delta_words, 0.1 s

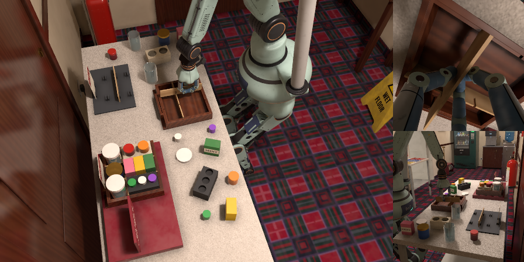R -46 1199 1009, -6 100 3, 26 4 -96, 0, tips 0 -10 147, 6 4 145, -5 4 145. Base. Camera 1260, 0 83 55, 100 0 0

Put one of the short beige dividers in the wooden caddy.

R right 1 down 2 away 2 tipaway 0 open 6t500517491i483489488m517488488 B500500500
